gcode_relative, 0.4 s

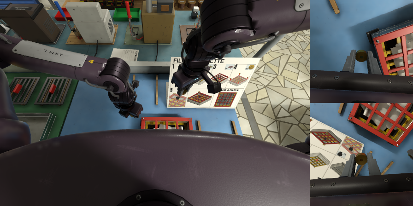R 351 -110 275, 1 0 -100, -54 84 0, 25. L 304 111 131, 0 0 -100, -43 -90 0, 24. Base. Camera 115 1 668, 42 0 -91, 1 -100 0

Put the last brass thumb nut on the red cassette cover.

T1 G91 G1 X-16.4 Y-30.0 Z-51.8 A-0.1 B0.3 C41.9 S0.0
T2 G91 G1 X1.9 Y-18.6 Z0.4 A0.0 B0.0 C0.0 S0.0
